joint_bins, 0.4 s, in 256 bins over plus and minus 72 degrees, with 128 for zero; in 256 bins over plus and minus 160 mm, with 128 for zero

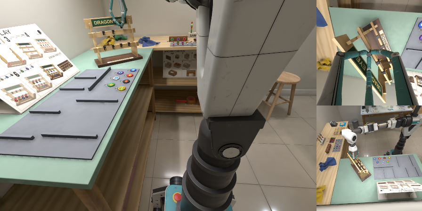R joints 92 80 -55 50 -116 104 79, 460 -787 1042, 11 -14 -98, 43 90 -8, 14, tips 0 -14 199, 12 5 199, -12 6 199. Torso joints 303. Base. Camera 118 256 1143, 10 -81 -58, -99 -9 -5

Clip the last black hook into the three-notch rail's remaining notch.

118 140 127 144 144 114 138 0 128 128 128 128 128 128 128 128 128 128 128 128 128
